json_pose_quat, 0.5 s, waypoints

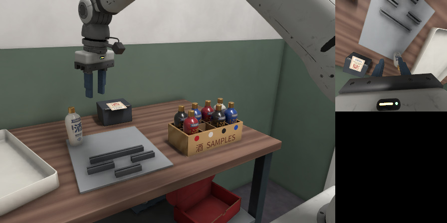R 687 261 187, 12 8 -99, -55 83 0, 40. Base. Camera -11 407 363, 82 -46 -33, -49 -87 0
{"arm": {"position": [0.687, 0.261, 0.187], "rotation": [0.067, -0.288, 0.955, 0.022], "gripper": 0.040}, "base": [0.000, 0.000, 0.000]}

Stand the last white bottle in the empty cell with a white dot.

{"arm": {"position": [0.733, 0.329, 0.175], "rotation": [0.082, -0.293, 0.952, 0.025]}}
